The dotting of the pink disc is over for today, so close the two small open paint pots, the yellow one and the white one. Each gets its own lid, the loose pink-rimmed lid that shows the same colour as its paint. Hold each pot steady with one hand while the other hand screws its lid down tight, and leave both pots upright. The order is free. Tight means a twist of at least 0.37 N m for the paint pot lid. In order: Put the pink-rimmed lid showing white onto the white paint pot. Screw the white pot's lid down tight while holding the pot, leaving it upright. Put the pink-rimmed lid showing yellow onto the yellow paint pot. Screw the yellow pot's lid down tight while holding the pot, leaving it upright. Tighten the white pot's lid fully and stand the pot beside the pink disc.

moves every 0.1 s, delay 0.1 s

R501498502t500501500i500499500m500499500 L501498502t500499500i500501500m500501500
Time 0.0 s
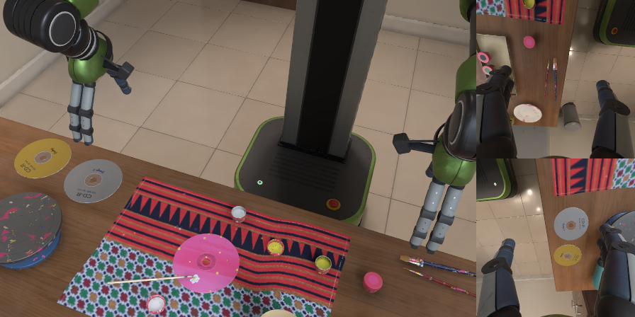C547 R437628407500600500464500407126t500425646i512574647m488574647e471542462 L574628354500600500536500593126t500575645i512426647m488426647e590542416

R499499498498500501500t500509500i500491500m500491500 L499499498498500501500t500491500i500509500m500509500
R497500492494500502500t500512500i500488500m500488500 L497500492494500502500t500488500i500512500m500512500
R495502483487500505500t500511500i500489500m500489500 L493502483487500505500t500489500i500511500m500511500
R493504475479501508500t500510499i500490499m500490499 L489504476479501508500t500489500i500511500m500511500
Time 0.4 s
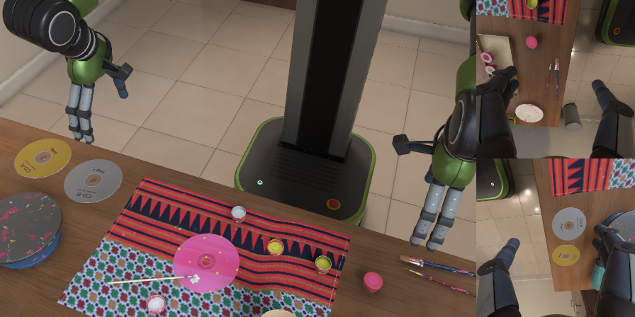C547 R436628405498600495464495407109t500436646i512562647m488562647e471543463 L573628351498600495536505593110t500564646i512437647m488437647e590543416

R495503475472502511500t500511500i500489500m500489500 L488503477473503512500t500489500i500511500m500511500
R499501481468503512500t500511500i500489500m500489500 L488501484469505514500t500489500i500511500m500511500
R506497488465506511500t500512500i500488500m500488500 L488497494468509517500t500489500i500511500m500511500
R512492492464509508500t500511500i500489500m500489500 L487493501469512518500t500489500i500511500m500511500
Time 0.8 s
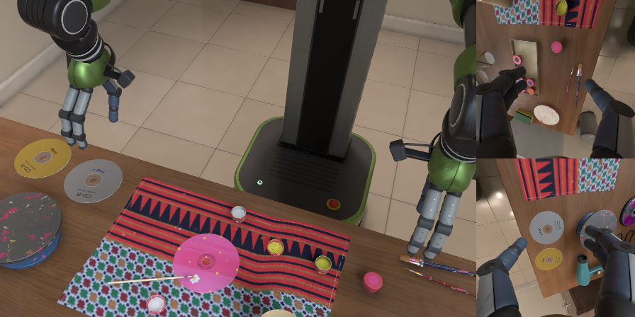C547 R434629397486593466464464414083t500449646i512549647m488549647e478557475 L568629344484593468537536586084t500551646i512450647m488450647e594556430

R518489493464513504500t500511500i500489500m500489500 L484490504471517519500t500489500i500511500m500511500
R521487492465515499500t500511500i500488500m500488500 L480489505473521518500t500489500i500511500m500511500
R524486490466517494500t500512500i500488500m500488500 L477488504474524517500t500489500i500512500m500512500
R525485489467519490500t500512500i500488500m500488500 L475488504474525515500t500497499i500503499m500503499
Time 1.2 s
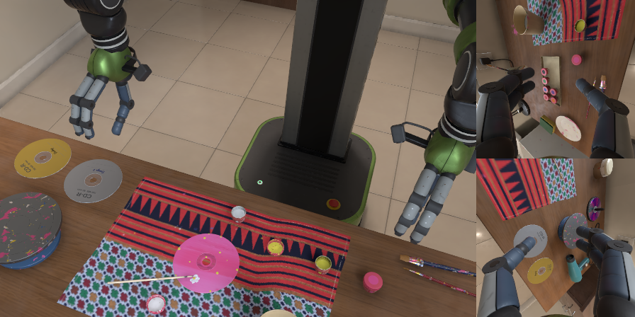C547 R440626393477575437454435439056t500463646i512536647m488536647e488568492 L562626345459575448541566563058t500538646i512463647m488463647e599567446

R526484488469520486500t500503499i500497499m500497499 L474487504474526514500t500487497i500510498m500510498
R527484488470520484500t500512497i500490498m500490498 L473486505474527512500t500498500i500502500m500502500
R527483488472520481500t500504499i500497499m500497499 L471486505473527510500t500488498i500509499m500509499
R527484487473520479500t500513497i500490498m500490498 L470486504472526508500t500501501i500500501m500500501
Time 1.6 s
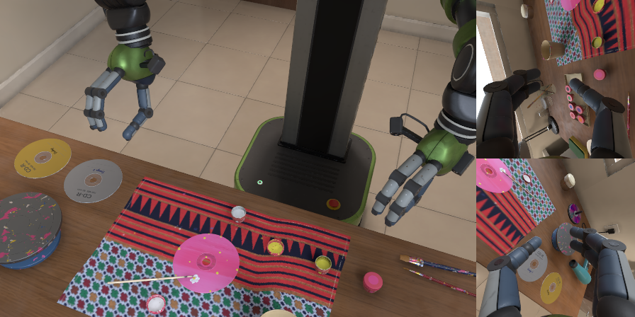C547 R448621389472556422434429473036t500474644i512527646m488527646e494573503 L553622345435553446544585530044t500530645i512469646m488469646e602570454

R527484487475521477500t500499501i500500501m500500501 L469486504471525507500
R527484486477521475500t500506500i500495500m500495500 L469485503470525505500
R527484487479520474500t500495502i500503501m500503501 L468485504469524503500
R526483487480519473500i500502501m500502501 L468484504468522501500t500501500
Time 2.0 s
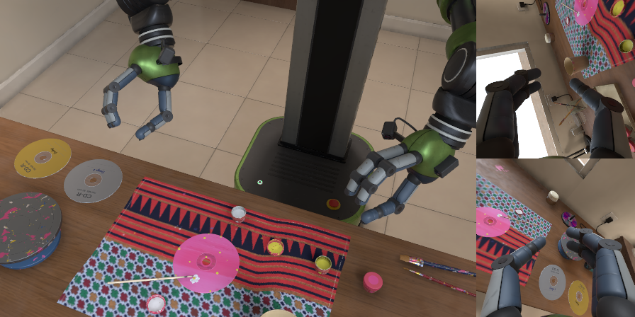C547 R456615384465543417416446507029t500477644i512523646m488523646e498574509 L543617346418533453541591491045t500531645i512469647m488469647e602572458

R525485488482518473500 L467484504467520499500
R522485489484516475500 L467484504466519498500
R518489491488512480500 L466484504465517496500
R512493495492508486500 L466484504465515495500
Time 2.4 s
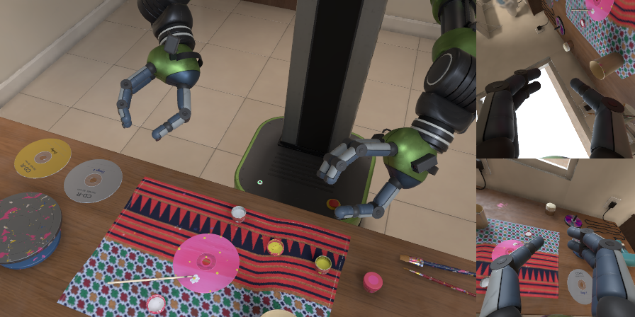C547 R463611380461538416409473530036t500473645i512526647m488526647e501575512 L532612348409519463536580452046t500532645i512469647m488469647e601572459

R507496497 L466484504466513494500
L468484504468510493500
L475487503474507494500
L483490502482504496500
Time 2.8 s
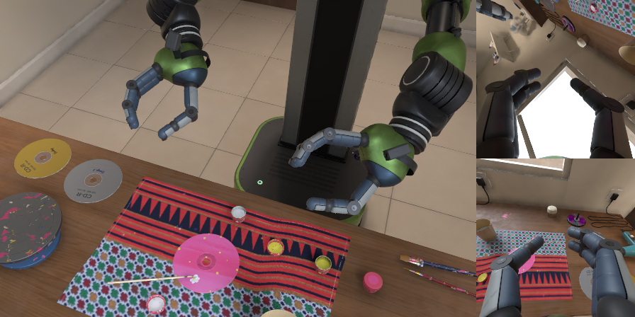C547 R464610379461538416408480534036t500473645i512526647m488526647e501575512 L522607349406513469533556424046t500532645i512469647m488469647e599572459

L491494502489502498500
L496497501
hold
R500499501
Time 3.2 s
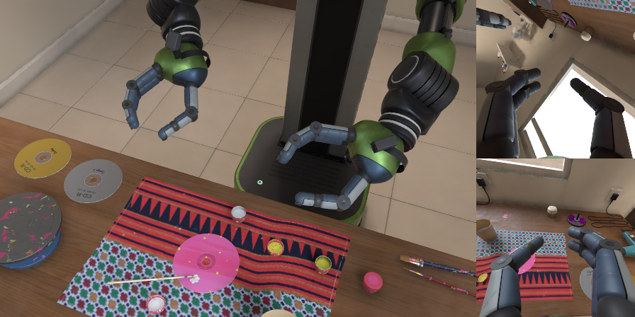C547 R464610379461537416408480534036t500473645i512526647m488526647e501575512 L520606349405512470532548418046t500532645i512469647m488469647e598571459

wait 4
R501498501 L500498502
R501498502
hold
L501499502
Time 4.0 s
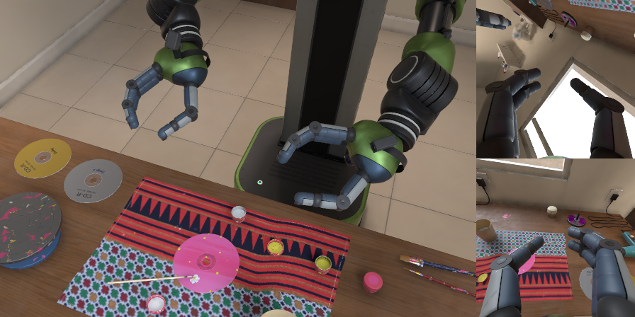C547 R464610379461537416408480534036t500473645i512526647m488526647e501575512 L519606349405512469532548418046t500532645i512469647m488469647e599572459

hold
R500499501
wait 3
L500498501
Re500503499 Le500503499
hold
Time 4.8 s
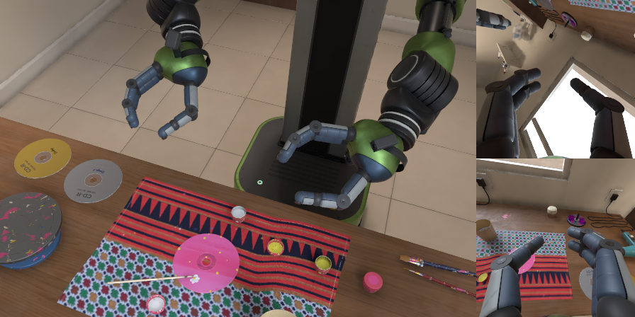C547 R464610379461537416408480534036t500473645i512526647m488526647e501575512 L520606349405512469532548418046t500532645i512469647m488469647e599572459

Re500509500 Le500509500
R501498501e500511500 Le500511501
Re500514500 Le501514501
Re500515500 Le501516501
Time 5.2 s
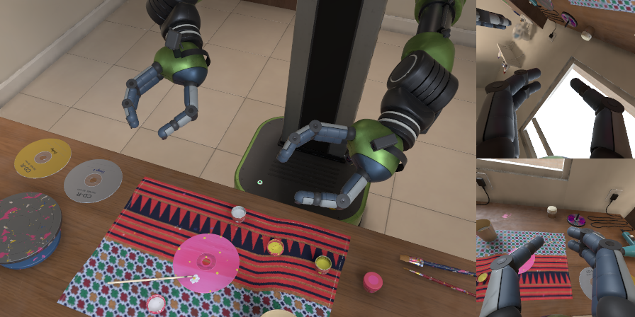C547 R464610379461537416408480534036t500473645i512526647m488526647e501578513 L520606349405512470532548418046t500532645i512469647m488469647e599575460

Re500517500 Le501517501
Re500518499 Le501519501
R500499501e500520499 Le500521501
Re500522499 Le500522501
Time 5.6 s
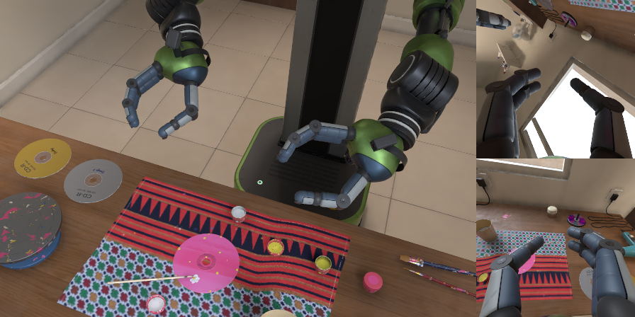C547 R464610379461537416408480534036t500473645i512526647m488526647e502583513 L520606349405512469532548418046t500532645i512469647m488469647e599580460

Re499524498 Le500524500
Re499525498 Le500526500
Re499527497 Le500527499
Re499528497 Le500528499
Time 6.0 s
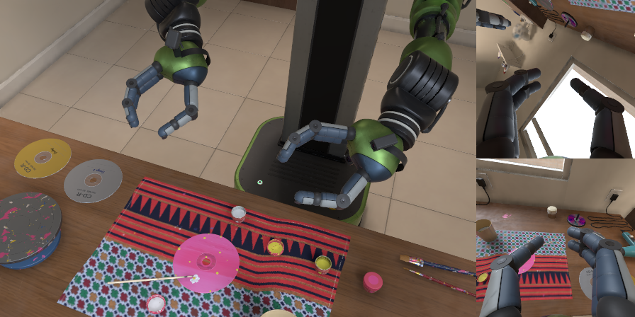C547 R464610379461538416408480534036t500473645i512526647m488526647e501591513 L520606349406512469532548418046t500532645i512469647m488469647e599588461

Re498528496 L500498501e499528498
Re498528495 Le499528497
Re498528494 Le499528497
Re498528494 Le499528496
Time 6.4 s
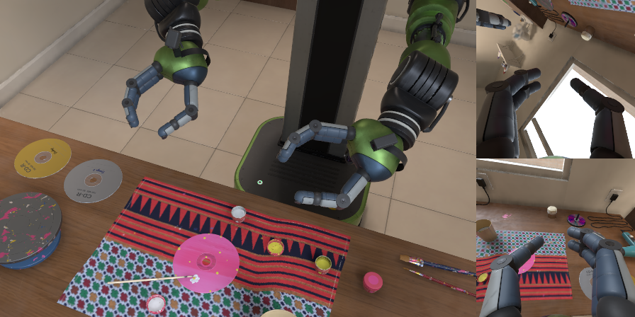C547 R464610379461538416408480534036t500473645i512526647m488526647e501600512 L519606349406512469532548418046t500532645i512469647m488469647e599597461

Re497528493 Le498528495
Re497528493 Le498528495
Re497528492 Le498528494
Re497528491 Le498527494
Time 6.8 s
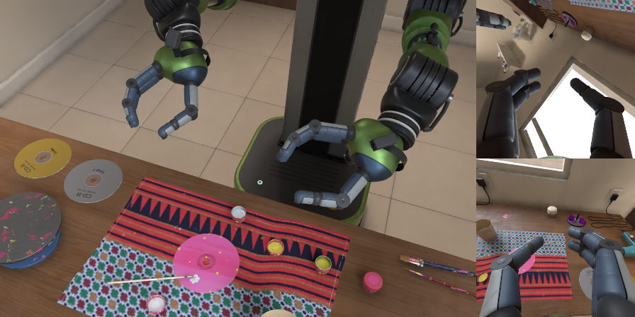C547 R464610379461537416408480534036t500473645i512526647m488526647e500608510 L519606349406512469532548418046t500532645i512469647m488469647e599605460

Re496527490 Le497527493
Re496527490 Le497526492
Re496527489 Le497526492
Re496527489 Le497526491
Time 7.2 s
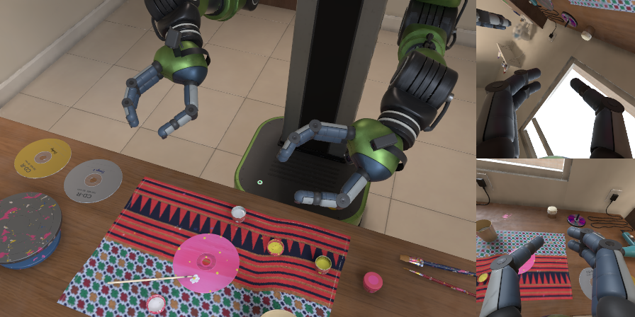C547 R464610379461537416408480534036t500473645i512526647m488526647e499617507 L519606349406512469532548418046t500532645i512469647m488469647e598614458

Re495527488 Le497526491
Re495526487 Le496526490
Re495526487 Le496525489
Re495525486 Le496525489
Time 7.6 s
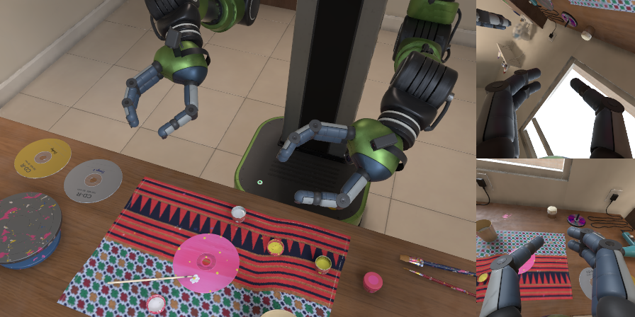C547 R464610379461537416408480534036t500473645i512526647m488526647e498625504 L519606349406512469532548418046t500532645i512469647m488469647e597622455

Re495525486 Le496524489
Re495524485 L501500501e496524488
Re494524485 Le495524488
Re494524484 Le495523487
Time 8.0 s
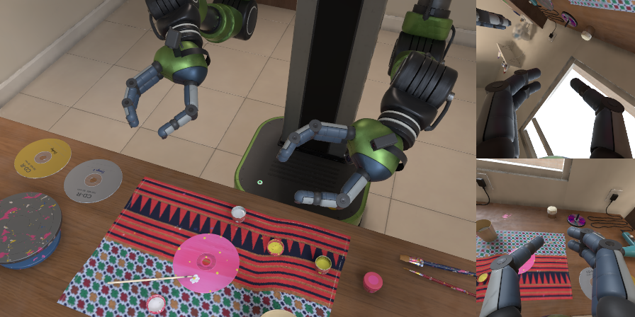C547 R464610379461537416408480534036t500473645i512526647m488526647e496632499 L520606349406512469532548418046t500532645i512469647m488469647e596629452

Re494522485 Le495521488
Re495519486 Le496518489
R500500501e496515488 Le496515490
Re496513490 Le497513492
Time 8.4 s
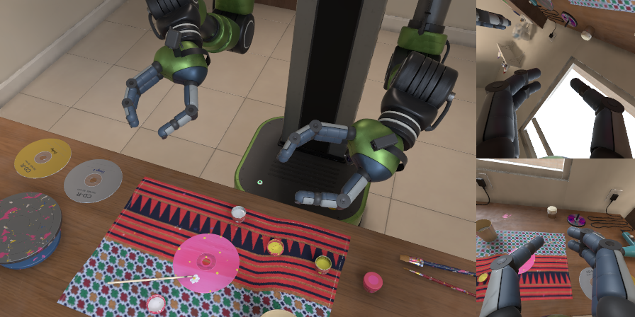C547 R464610379461537416408480534036t500473645i512526647m488526647e495639495 L520606349406512469532548418046t500532645i512469647m488469647e595636449

Re497511491 L500500501e497511492
L500500501e497509493
Le498507494
R501500501
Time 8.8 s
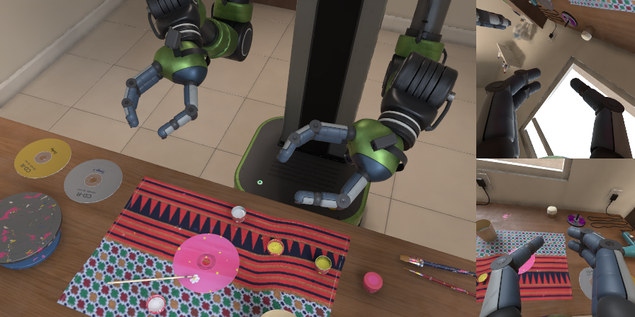C547 R464610379461537416408480534036t500473645i512526647m488526647e494642493 L520606349405512470532548418046t500532645i512469647m488469647e594639447

hold
hold
hold
R501505494
R501512485
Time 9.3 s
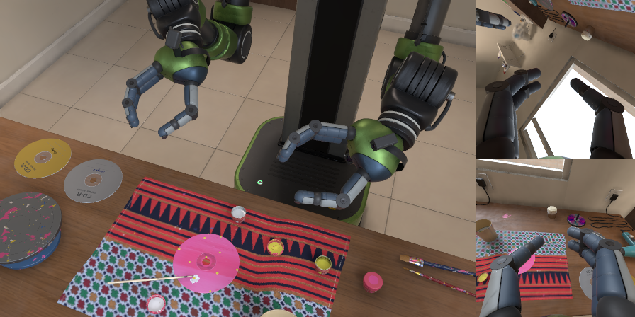C547 R464610379461537416408480534036t500473645i512526647m488526647e494642492 L520606349405512470532548418046t500532645i512469647m488469647e594639447

R501523469
R501533456
R502540445
R502544440
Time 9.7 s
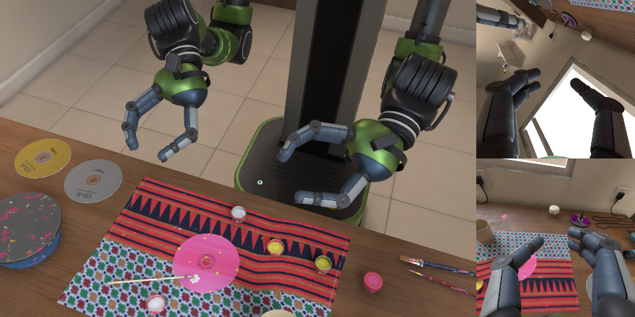C547 R464618367461538416408480534036t500473645i512526647m488526647e494641489 L520606349406512469532548418046t500532645i512469647m488469647e594639447

R502547439
R502548440
R502549446
R502550452
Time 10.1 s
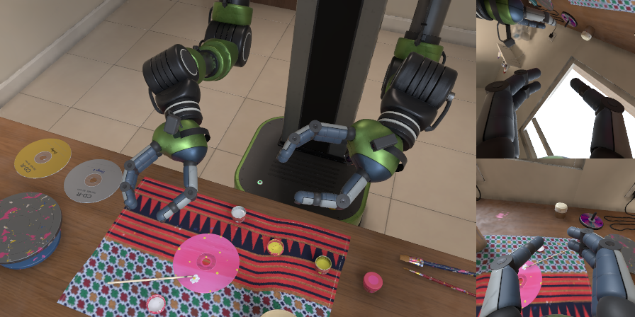C547 R465633349461538416408480534036t500473645i512526647m488526647e493637480 L520606349406512469532548418046t500532645i512469647m488469647e594639447

R502552460
R502552466
R501548473
R500541478
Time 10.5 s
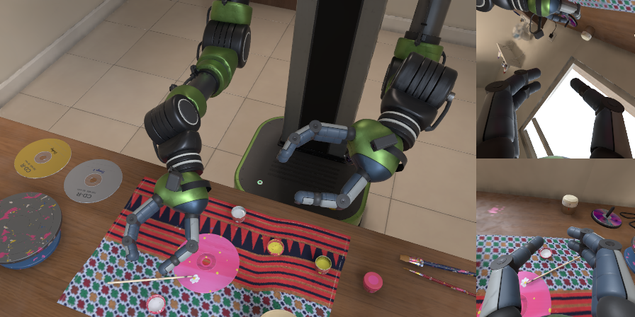C547 R465649337461537416408480534036t500473645i512526647m488526647e493632473 L520606349406512469532548418046t500532645i512469647m488469647e594639447

R500528486
R500516492
R501507497
R501502499
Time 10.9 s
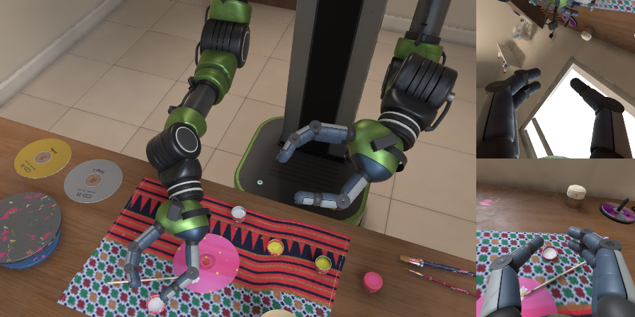C547 R465656333461537416408480534036t500473645i512526647m488526647e492630470 L520606349405512469532548418046t500532645i512469647m488469647e594639447

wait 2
R500499501
hold
R500500501
R502504500
R504510498
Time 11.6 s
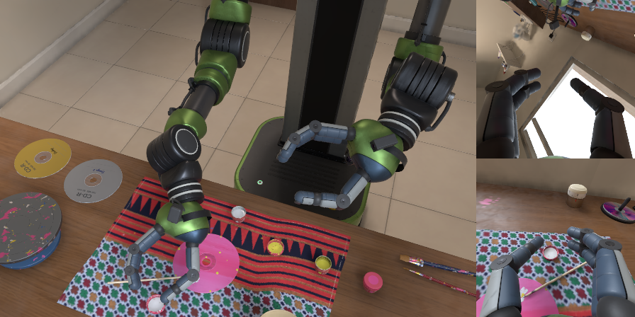C547 R465657333461537416408480534036t500473645i512526647m488526647e492630469 L520606349405512470532548418046t500532645i512469647m488469647e594639447

R505516497
R505520498
R503520499
R502516500
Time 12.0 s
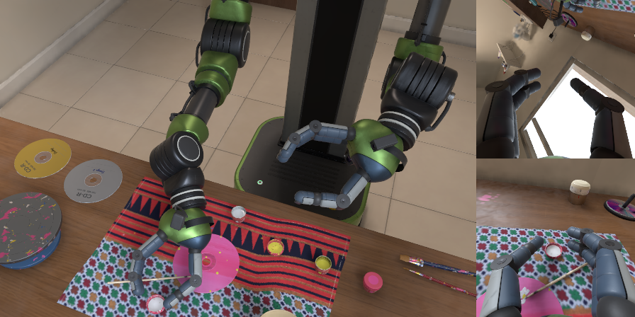C547 R466661331461537416408480534036t500473645i512526647m488526647e493629468 L520606349405512469532548418046t500532645i512469647m488469647e594639447

R501510501
R501505501
R500502501
hold
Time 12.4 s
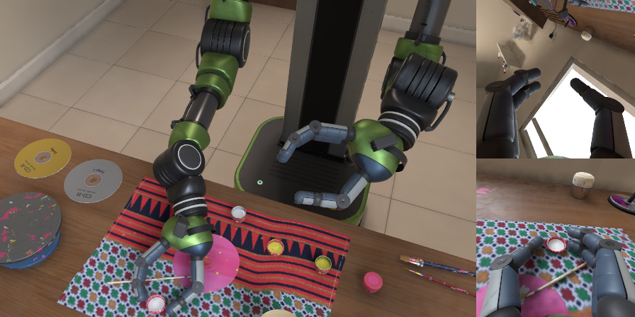C547 R467665331461537416408480534036t500473645i512526647m488526647e493628468 L520606349405512470532548418046t500532645i512469647m488469647e594639447

hold
hold
R500500501
R500499501
Rt500499501
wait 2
Rt500505500i500491500m500491500
Rt500506500i500489500m500489500
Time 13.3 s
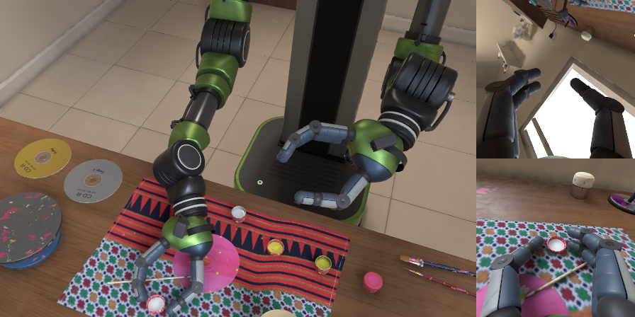C547 R467665331461537416408480534036t500473646i512526647m488526647e493628468 L520606349405512470532548418046t500532645i512469647m488469647e594639447

Rt500506500i500494500m500494500
Rt500502499m500498499
Rt500506498i500497499m500495498
Rt500509497i500495498m500492498
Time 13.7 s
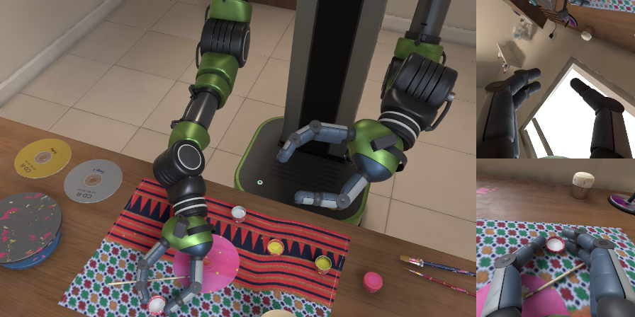C547 R467665331461537416408480534026t500477646i512518647m488521647e493628468 L520606349405512470532548418046t500532645i512469647m488469647e594639447

Rt500506499i500497499m500494499
Rt500505499
Rm500493498
hold
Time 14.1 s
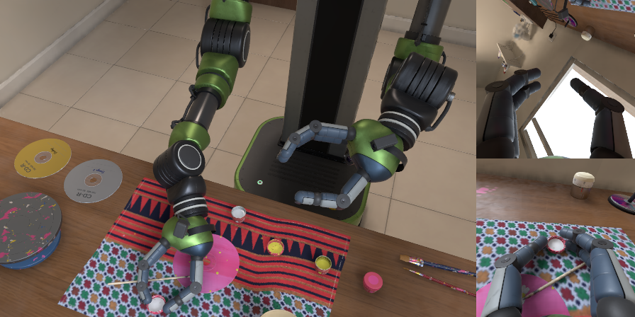C547 R467665331461537416408480534023t500479645i512515646m488522647e493628468 L520606349405512470532548418046t500532645i512469647m488469647e594639447

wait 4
R500496502
R500492502
R501485505
R502476508
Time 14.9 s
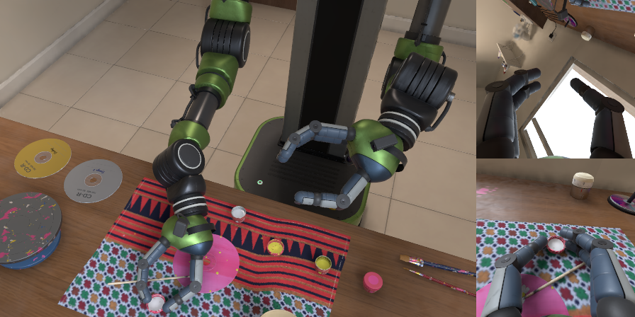C547 R467663332461537416408480534023t500479645i512515646m488522647e493629468 L520606349405512470532548418046t500532645i512469647m488469647e594639447

R503471512
R503469514
R502473513
R502482510
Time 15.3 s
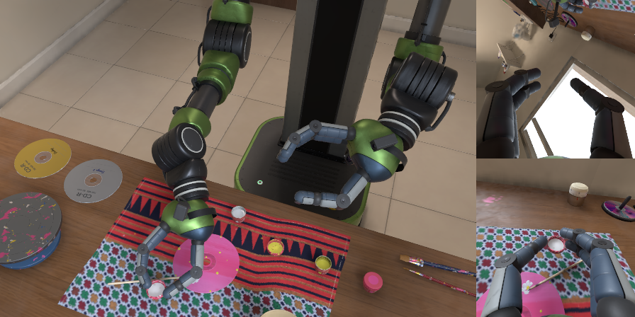C547 R467655335461537416408480534023t500479645i512515646m488522647e494632472 L520606349405512470532548418046t500532645i512469647m488469647e594639447

R501489506
hold
hold
hold
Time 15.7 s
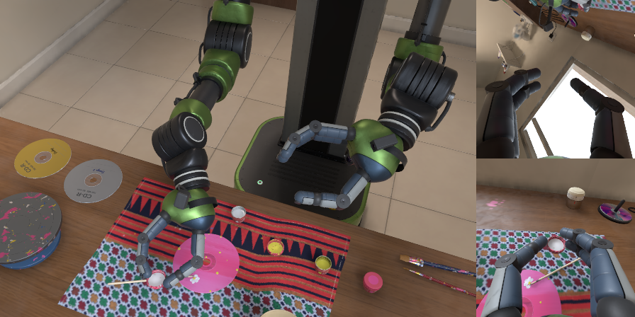C547 R468652336461537416408480534023t500479645i512515646m488522647e494633473 L520606349405512470532548418046t500532645i512469647m488469647e594639447

hold
R502494501499501497500 L497501500
R505487502499501492500 L493504498
R510476503498502485500 L486507496
R514467504498503478500 L481510494
R517460505498503473500 L482510494
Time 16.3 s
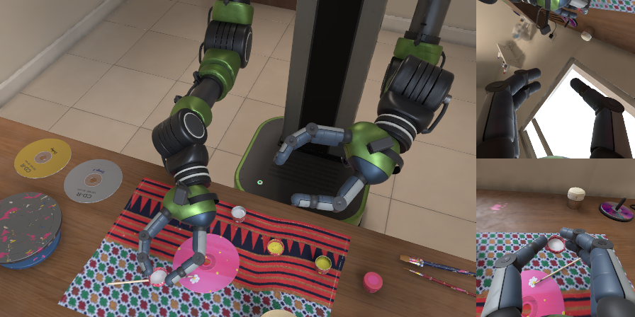C547 R469649337463540416407489536023t500479645i512515646m488522647e494633474 L517607348405512470532548418046t500532645i512469647m488469647e592639447

R519458505499502470500 L485507495
R520457505500501468500 L491504497
R520459505502500468500
R520461505504499468500
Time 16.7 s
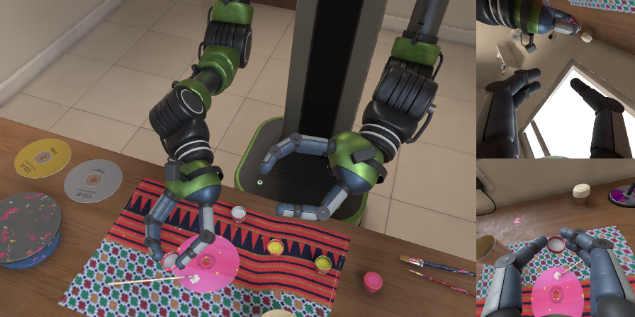C547 R475637338475549416409518538023t500479645i512515646m488522647e493632473 L513610347405512470532548418046t500532645i512469647m488469647e591638446

R519463506505498468500
R519465505507497468500
R519467505508497469500
R518470505510496469500
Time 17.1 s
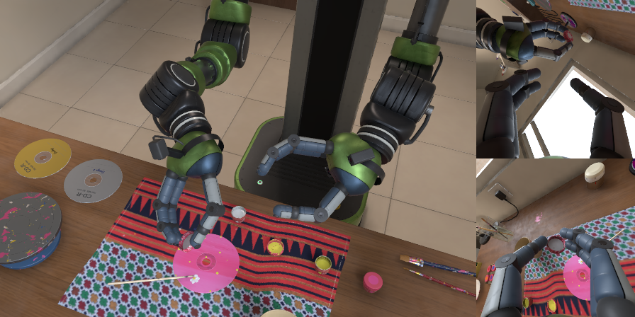C547 R482626339495559419420546538023t500479645i512515646m488522647e491629469 L512610346405512470532548418046t500532645i512469647m488469647e591638446

R518472505511496470500
R518475505513495471500
R518477504514495471500
R517480504515494472500
